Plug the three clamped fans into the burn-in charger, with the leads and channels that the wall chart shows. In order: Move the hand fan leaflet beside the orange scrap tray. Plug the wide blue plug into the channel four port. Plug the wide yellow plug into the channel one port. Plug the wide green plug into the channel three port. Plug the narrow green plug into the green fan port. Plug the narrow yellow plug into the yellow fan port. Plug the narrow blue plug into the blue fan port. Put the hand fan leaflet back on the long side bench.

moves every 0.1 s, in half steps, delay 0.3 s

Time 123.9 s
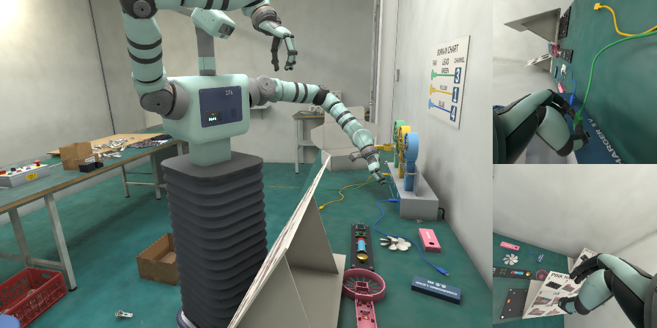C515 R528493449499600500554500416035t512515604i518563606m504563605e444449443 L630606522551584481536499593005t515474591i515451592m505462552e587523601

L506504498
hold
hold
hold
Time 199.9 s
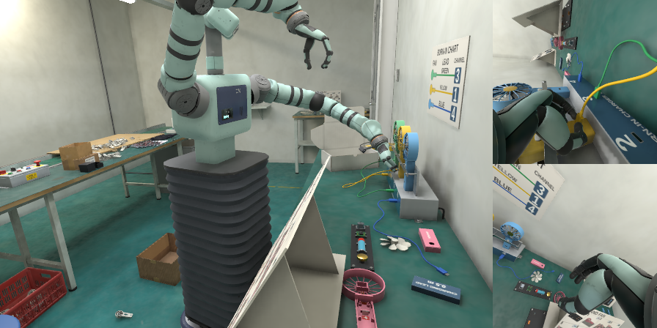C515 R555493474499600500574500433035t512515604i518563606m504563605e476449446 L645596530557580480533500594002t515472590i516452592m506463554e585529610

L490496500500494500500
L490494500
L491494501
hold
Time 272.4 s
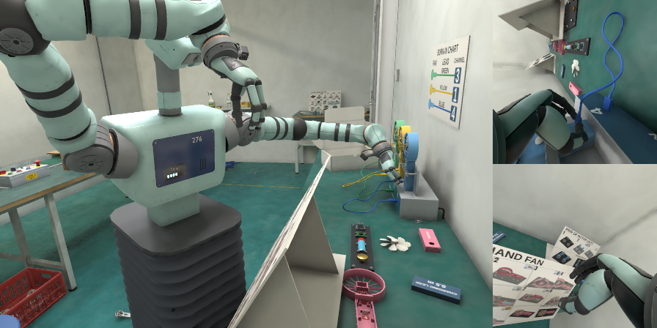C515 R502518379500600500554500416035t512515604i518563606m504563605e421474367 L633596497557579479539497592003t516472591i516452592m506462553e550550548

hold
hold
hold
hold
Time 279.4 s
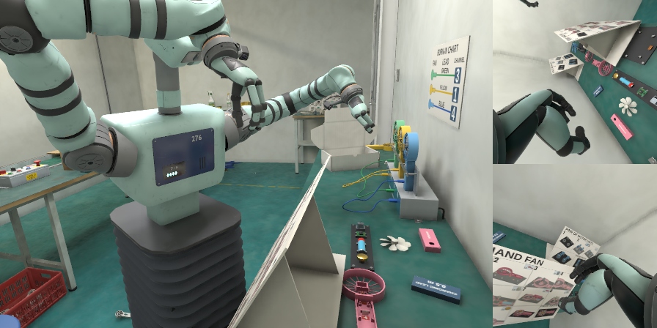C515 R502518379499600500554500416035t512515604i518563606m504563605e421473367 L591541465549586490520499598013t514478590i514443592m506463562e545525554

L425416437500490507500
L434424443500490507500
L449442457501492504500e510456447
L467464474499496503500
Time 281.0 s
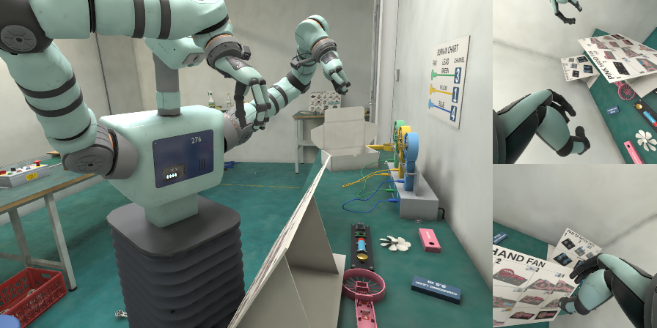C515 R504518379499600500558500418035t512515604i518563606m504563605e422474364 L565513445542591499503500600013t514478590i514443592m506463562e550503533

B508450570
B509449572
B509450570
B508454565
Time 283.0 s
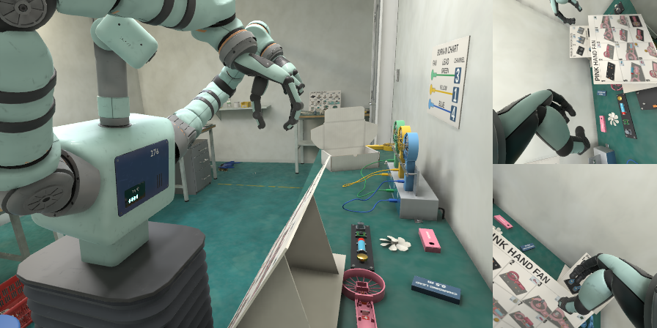C515 R514518374500600500589500453035t512515604i518563606m504563605e449474324 L537513460538591518457500590013t514478590i514443592m506463562e483503533

R577554488501484497500
R546534493
hold
hold
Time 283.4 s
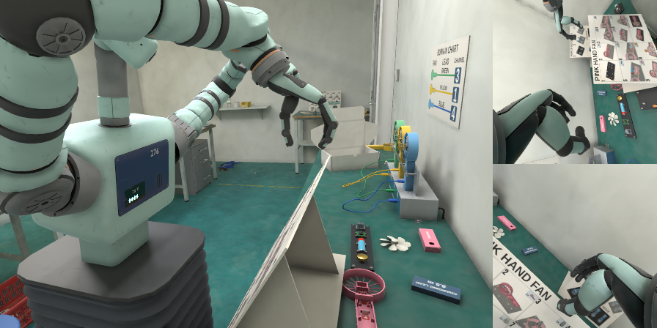C515 R529528372499600500592501462043t512512604i518567606m504568605e457480324 L538513460538591518457500590013t514478590i514443592m506463562e483503533

hold
hold
hold
R501500497
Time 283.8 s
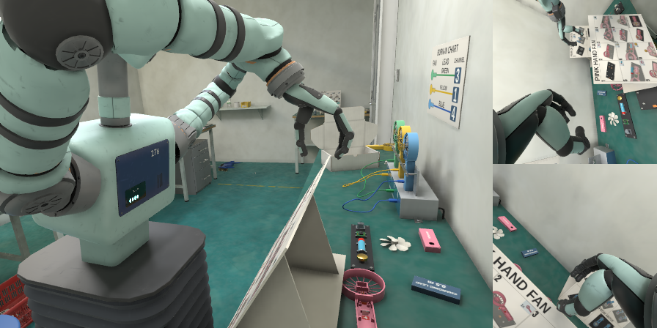C515 R532530372500600500593500464044t512511604i518568606m504568605e461483324 L537513461538590518457500590013t514478590i514443592m506463562e483504533

R501498497
hold
hold
hold
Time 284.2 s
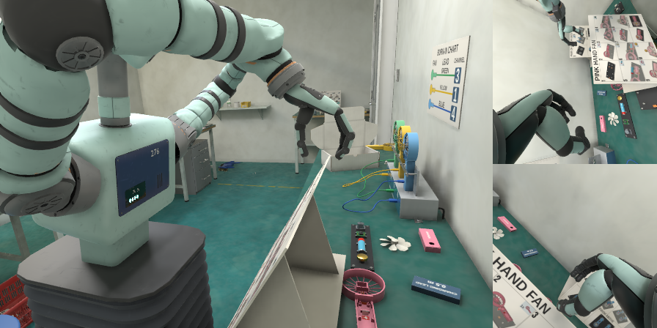C515 R533531372500600500593500464044t512511604i518568606m504568605e461483324 L538513460538591518457500590013t514478590i514443592m506463562e483503533

hold
hold
hold
hold
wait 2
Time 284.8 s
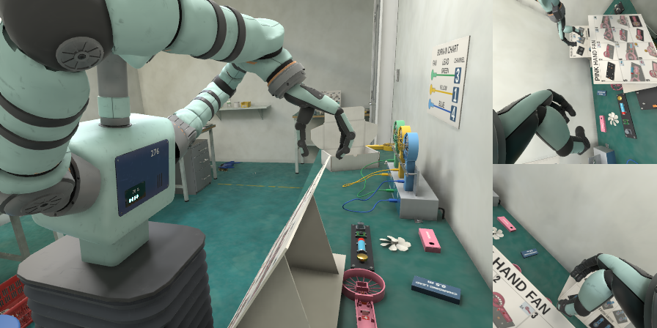C515 R533531372500600500593500464044t512511604i518568606m504568605e461483324 L537513460538591518457500590013t514478590i514443592m506463562e483503533

R496512498505500511500t501506500i500495500m500495500
R496528498511498524500
R499542498513498533500i500495500m500495500
R497550499514500534500t500501500i500499500m500499500
R491554501513500530500t500505499i500496499m500498499
R485554503509500520500t500501500i500498500m500498500
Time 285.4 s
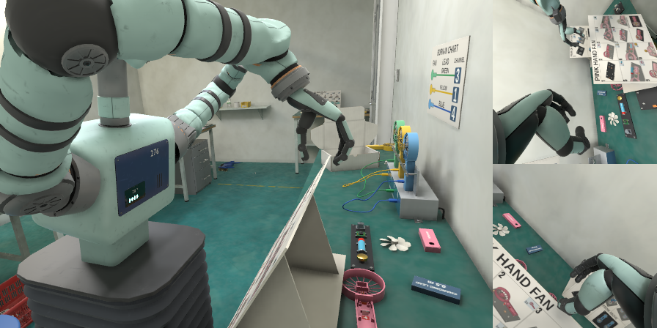C515 R533534372491600504593509464037t513515604i518564606m504565605e463485323 L537513461538590518457500590013t514478590i514443592m506463562e483503533

R479552505505500511500t500502500i500497500m500499500
R476548504t500506499i500495499m500497500
R479536505t500501500i500499500m499500500
R485524503500500500500t500499500i500501500m500499500
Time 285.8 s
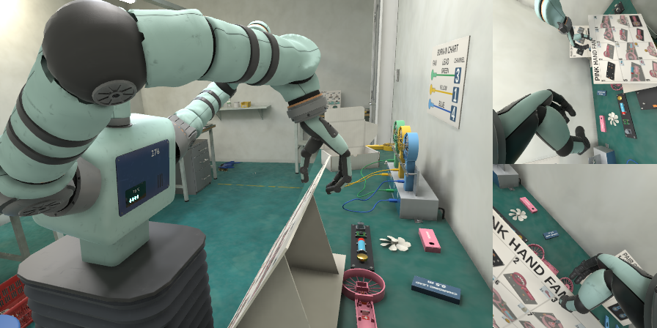C515 R530548373469594512588534467030t513519604i518561605m504562605e469493323 L537513460538591518457500590013t514478590i514443592m506463562e483503533

R491512501
hold
hold
hold
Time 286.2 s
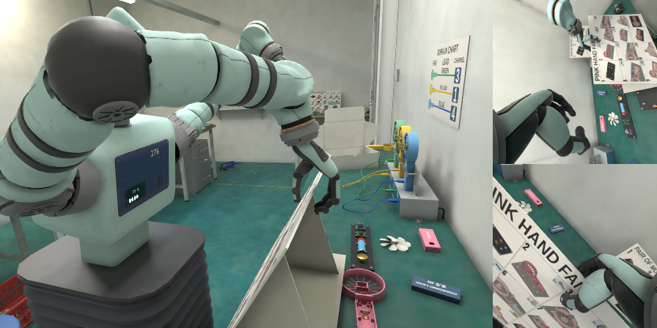C515 R527555374468594512588534467027t513520604i518559605m503561605e469496321 L537513460538591518457500590013t514478590i514443592m506463562e483503533

hold
hold
R496496498
R494496499
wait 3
Rt500504500i500495500m500496500
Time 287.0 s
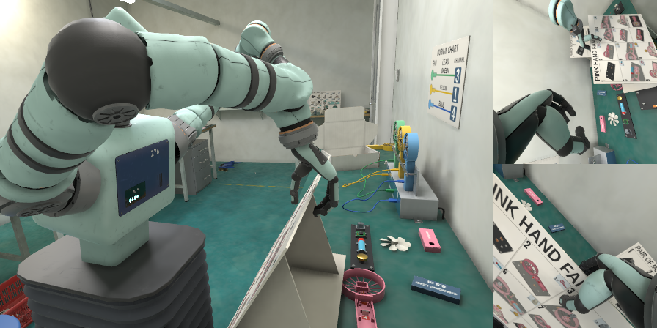C515 R526555374468594512588534467029t513519604i518560605m504560605e469495321 L537513460538591518457500590013t514478590i514443592m506463562e483503533

hold
Ri500495500m500496500
Rt500503500i500495500m500496500
Rt500503500i500495500m500496500
Ri500495500m500496500
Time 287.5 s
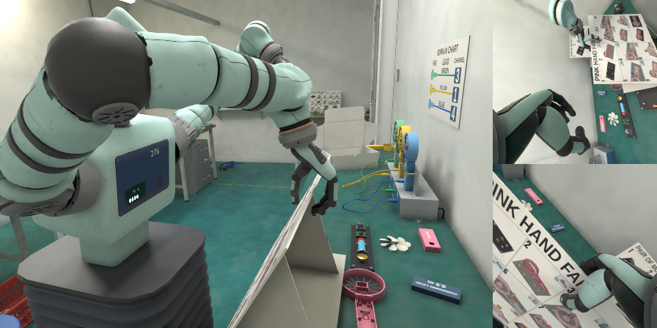C515 R526555374468594512588534467022t513522604i518556605m504557605e469495321 L537513460538591518457500590013t514478590i514443592m506463562e483503533

Rt500503500i500495500m500496500
Rt500503500i500495500m500496500
Rt500503500i500495500m500495500
Rt500503500i500494500m500495500
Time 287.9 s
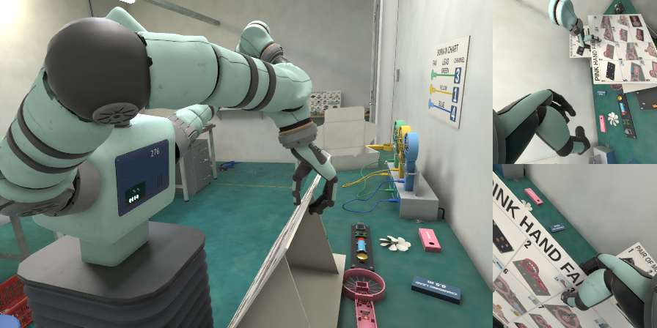C515 R526555374468594512588534467015t513524604i518551605m504553605e469495321 L537513460538591518457500590013t514478590i514443592m506463562e483503533

Rt499503500i500494500m500495500
Rt499503500m500495500
Rt500504500m500495500
hold
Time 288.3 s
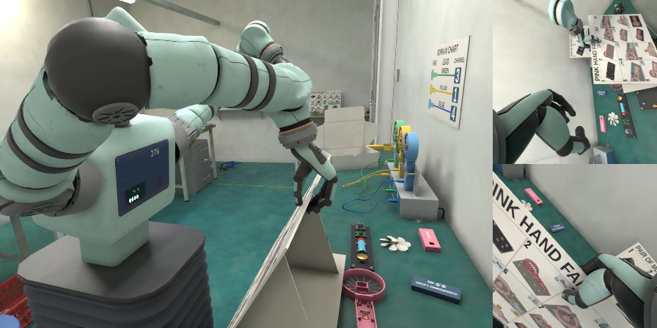C515 R526555374468594512588534467005t513528604i518544606m504547605e469495321 L537513460538591518457500590013t514478590i514443592m506463562e483503533

Rt501511496i499490496m500497498
Rt503523490i497482492m500494496
Rt504532483i496477487m500491494
Rt504531483
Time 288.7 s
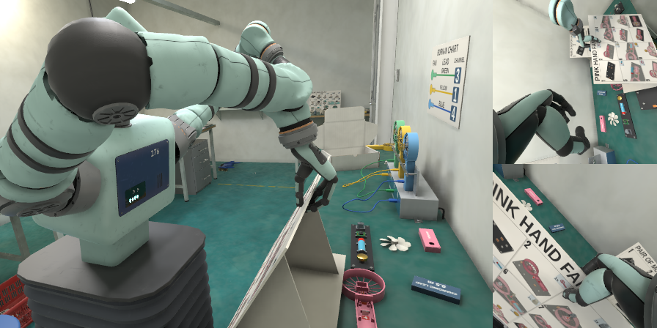C515 R526555374468594512588534467000t513529605i518542606m504543605e469495321 L537513460538591518457500590013t514478590i514443592m506463562e483503533

Rt504533482i496478487m501492496
hold
Ri496477486
hold
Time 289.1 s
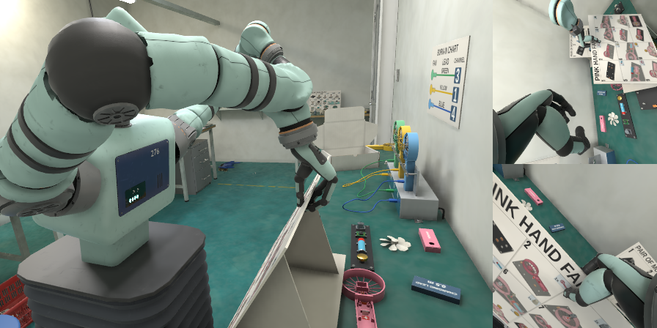C515 R526555374468594513588535467000t512531604i518540605m502541604e469496321 L537513460538591518457500590013t514478590i514443592m506463562e483503533

hold
R488492501
R477486506
R468480510
R463476513m503491494
R463472513
R464468510
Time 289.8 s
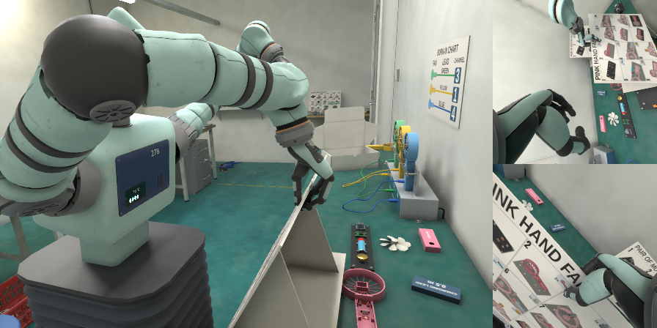C515 R524554375468594513588534467000t512531604i518540605m502541604e468495321 L537513460538591518457500590013t514478590i514443592m506463562e483503533

R464466510
R466466511
R468466510498496501500
R470466509
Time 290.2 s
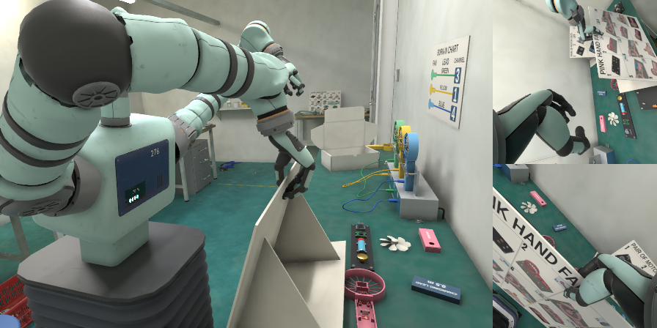C515 R517549378468594512588534467000t512531604i518540605m502541604e465491320 L537513460538591518457500590013t514478590i514443592m506463562e483504533

R475470505501496502500
R484478501
R493486500500498500500
hold
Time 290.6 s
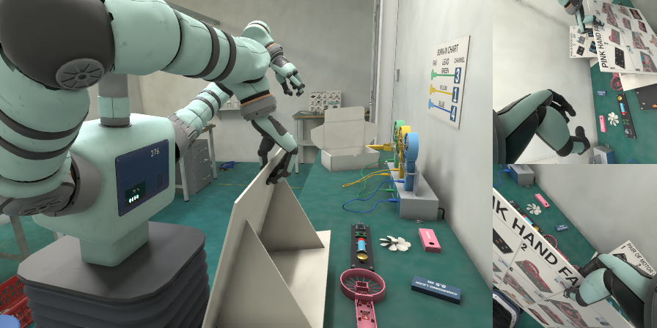C515 R510542380468594511589534468000t512531604i518540605m502541604e461486320 L537513460538591518457500590013t514478590i514443592m506463562e483503533

R497496499
hold
hold
B500503500
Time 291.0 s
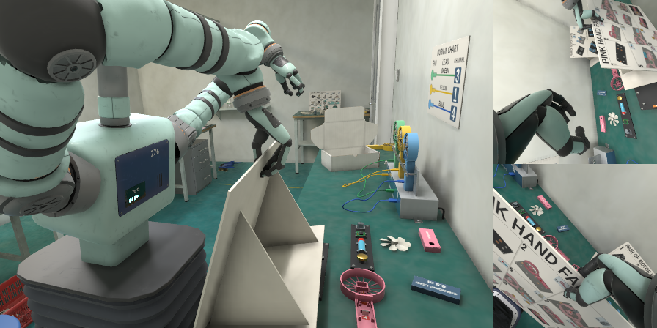C515 R509540380468594511589534470000t512531604i518540605m502541604e460485320 L537513460538591518457500590013t514478590i514443592m506463562e483503533

R496496498 B500508500
B500514500
B500520500
B500526500
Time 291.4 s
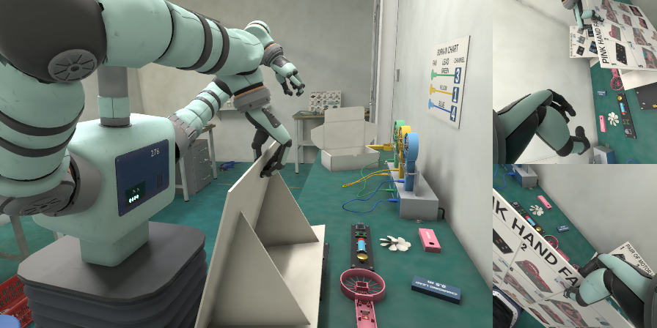C515 R508540381468594511589534470000t512531604i518540605m502541604e460485320 L537513460538590518457500590013t514478590i514443592m506463562e483503533

B500532500
B499538501
B499542501
B500547500
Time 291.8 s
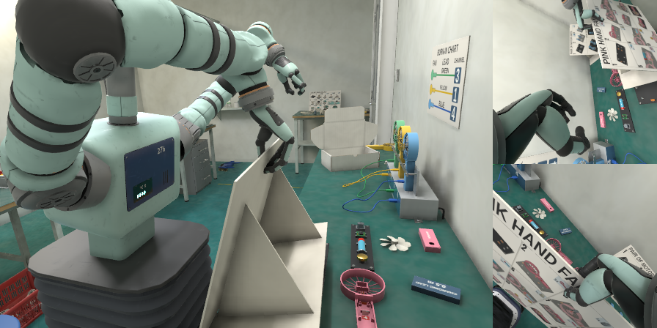C515 R511540388468594511589534470000t512531604i518540605m502541604e463485328 L540513468538590519457500590013t514478590i514443592m506463562e486503541

B500552500
B499555500
Rt504533481m502492496 B499559501
B500563501
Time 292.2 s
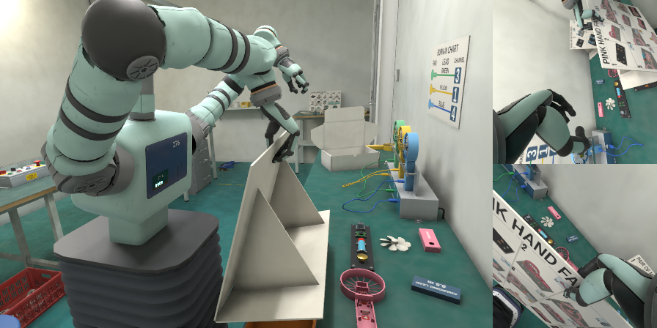C515 R517540406468594511589534470000t512531604i518540605m502541604e469485346 L546513486538590519457500590013t514478590i514443592m506463562e491503558

B500566500
B499568500
B499570501
Rm503490494 B499571501
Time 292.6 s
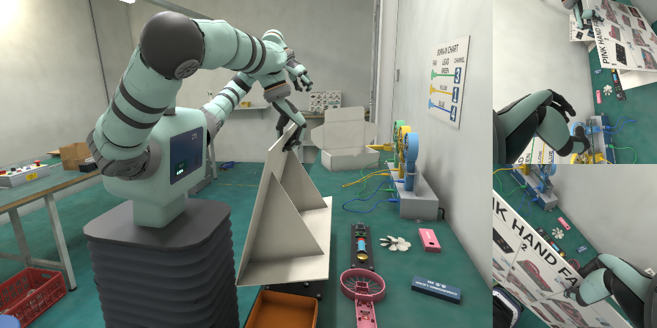C515 R527540434468594511589534470000t512531604i518540605m502541604e480485377 L555513514538590519457500590013t514478590i514443592m506463562e502503590

B499572500
B500573500
Rm502491495 B500573501
B499572501
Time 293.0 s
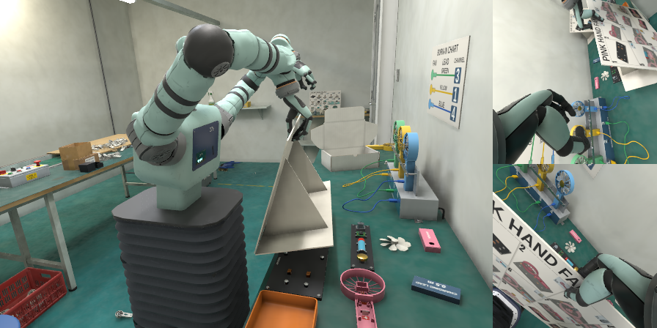C515 R535540460468594511589534470000t511531604i518539605m502541604e487485399 L564513540538591519457500590013t514478590i514443592m506463562e509503612

B499571501
Rm499494497 B500570500
B500568500
B499566501
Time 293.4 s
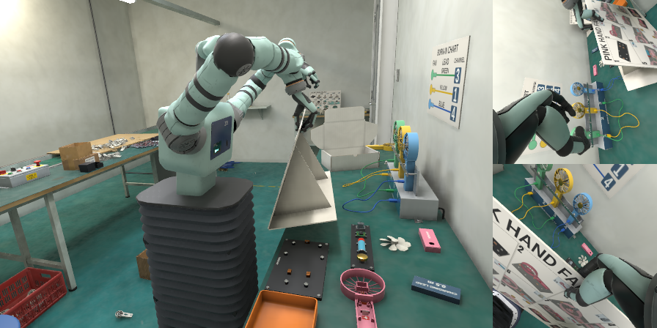C515 R546540491467594511589534470000t511531604i518539605m505542604e498485430 L574513571538591519457500590013t514478590i514443592m506463562e519503643

Rt508532481i497479487m499490495 B499563501
B500559500
B500556500
B499552500
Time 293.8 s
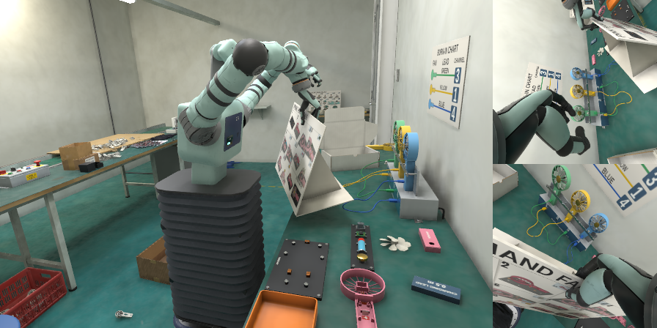C515 R556540519468594510589534470000t509532603i518538604m505544605e507485458 L584513599538591519457500590013t514478590i514443592m506463562e529503671

B499547500
Rt510531482i497480488m497489494 B500542501
B500537501
Rt511531482m496488493 B500531500
